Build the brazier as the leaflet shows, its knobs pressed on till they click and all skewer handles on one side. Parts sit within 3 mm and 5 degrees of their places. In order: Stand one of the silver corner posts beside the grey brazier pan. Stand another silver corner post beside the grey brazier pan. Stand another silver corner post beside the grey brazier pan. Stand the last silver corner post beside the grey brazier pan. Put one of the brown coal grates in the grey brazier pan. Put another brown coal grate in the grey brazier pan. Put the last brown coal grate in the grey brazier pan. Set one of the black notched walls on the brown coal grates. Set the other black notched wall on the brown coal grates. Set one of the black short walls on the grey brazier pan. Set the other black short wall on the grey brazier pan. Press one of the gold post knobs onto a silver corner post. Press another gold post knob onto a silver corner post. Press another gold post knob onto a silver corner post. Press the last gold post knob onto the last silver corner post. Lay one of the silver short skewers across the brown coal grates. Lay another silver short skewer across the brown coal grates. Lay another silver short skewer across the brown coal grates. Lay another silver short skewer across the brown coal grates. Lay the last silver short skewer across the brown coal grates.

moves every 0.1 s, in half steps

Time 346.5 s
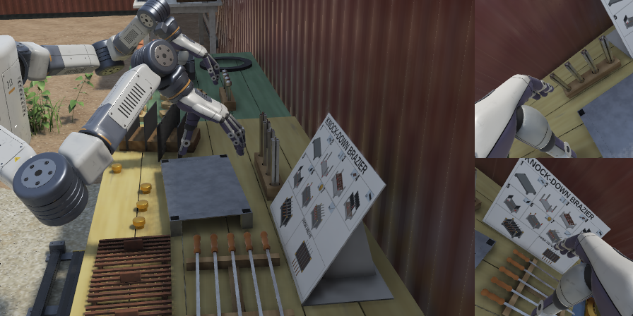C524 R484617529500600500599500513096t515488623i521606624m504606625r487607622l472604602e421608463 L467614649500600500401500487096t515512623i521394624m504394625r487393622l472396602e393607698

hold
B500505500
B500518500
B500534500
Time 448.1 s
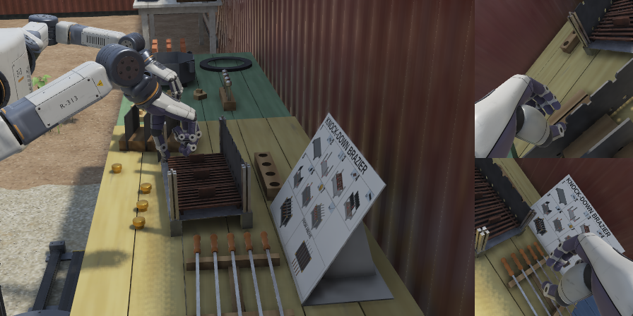C524 R467613518500600500584500554025t515527624i524566625m506566625r490540566l479539560e383594462 L438648708509600497405509529021t515471624i521435625m504435626r488434622l472433609e332592738

hold
hold
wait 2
L502500499
hold
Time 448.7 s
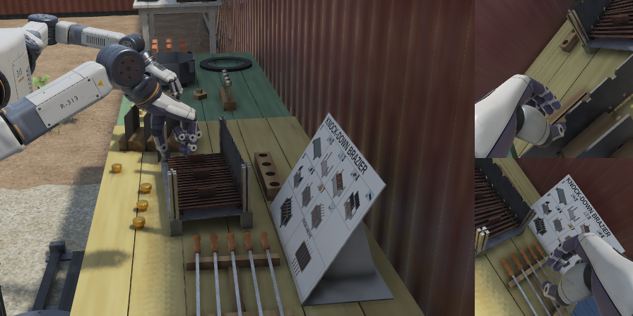C524 R467613518500600500584500554025t515527624i524566625m506566625r490540566l479539560e383594462 L437649709508600497405509529021t515471624i521435625m504435626r488434622l472433609e332592738

L502498499
hold
L500500500
hold
L500502500
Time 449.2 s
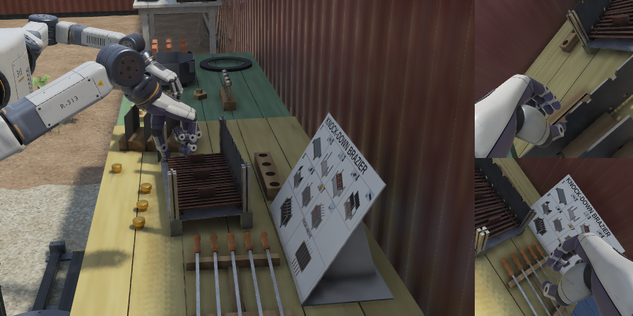C524 R467613518500600500584500554025t515527624i524566625m506566625r490540566l479539560e383594462 L438648709509600497405509529021t515471624i521435625m504435626r488434622l472433609e332592738

L500510500
L499524498
L499542498
L499556498
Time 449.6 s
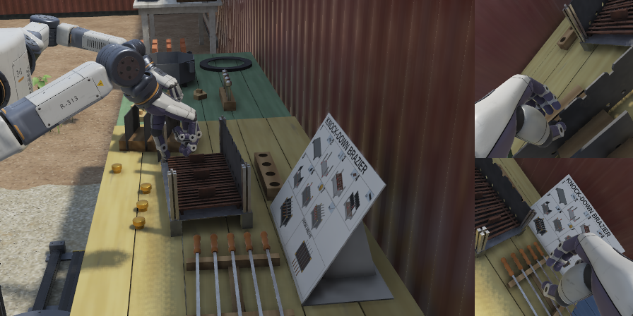C524 R467613518500600500584500554025t515527624i524566625m506566625r490540566l479539560e383594462 L437653708508600498405509529021t515471624i521435625m504435626r488434622l472433609e333592739

L499562498
L500556500t500496500i500505500m500506500r500505500l500505500
L500540500
L500524500t500496500i500505500m500506499r500505500
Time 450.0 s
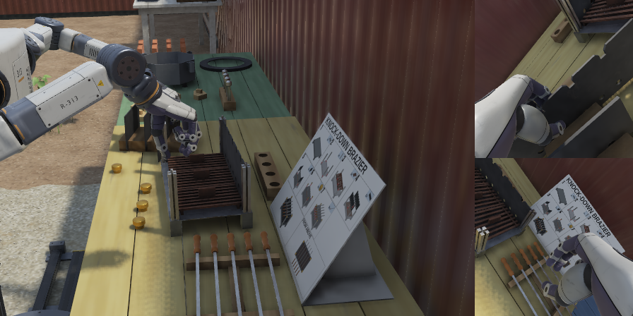C524 R467613518500600500584500554025t515527624i524566625m506566625r490540566l479539560e383594462 L437664708508600497405509529015t515469624i521438625m504439626r488438622l472436609e335595739

L500512500t500497500i500505500m500506499r500505500l500505500
Lt500497500i500505500m500506500r500505500l500505500
Lt500497500i500505500r500505500
Lt500496500i500506500m500505500r500505500l500505500
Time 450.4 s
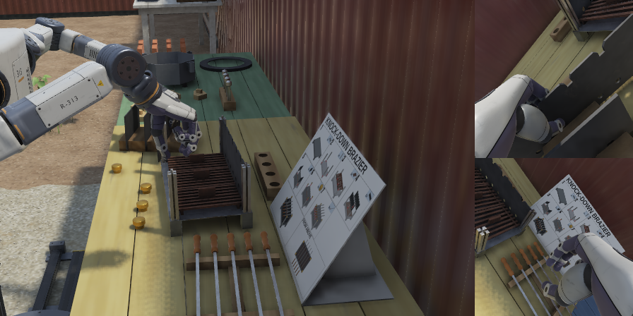C524 R467613518500600500584500554025t515527624i524566625m506566625r490540566l479539560e383594462 L437666708508600497405509529004t515465624i521444626m504446626r488444622l472442609e335596739

Li500506500r500505500l500505500
Lt500496501r500504500
Lt501487495i499508496m501503498r500506500l501506500
Lt503472487i498516492m501506496
